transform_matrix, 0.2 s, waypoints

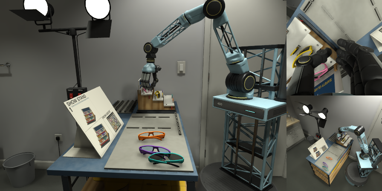R 507 -409 224, 6 0 -100, 99 14 6, 12, tips 0 -19 176, 30 16 178, 0 16 178, -30 16 178. Base. Camera 1189 709 452, -47 -85 -22, -87 49 -3
matrix: -0.140 0.988 0.058 0.507 0.990 0.140 0.005 -0.409 -0.003 0.058 -0.998 0.224; gripper: 0.012; thumb: 0.000 -0.019 0.176; index: 0.030 0.016 0.178; middle: 0.000 0.016 0.178; ring: -0.030 0.016 0.178
base: 0.000 0.000 0.000

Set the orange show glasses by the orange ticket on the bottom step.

matrix: -0.422 0.905 0.061 0.571 0.907 0.421 0.024 -0.313 -0.004 0.065 -0.998 0.197; index: 0.030 0.015 0.178
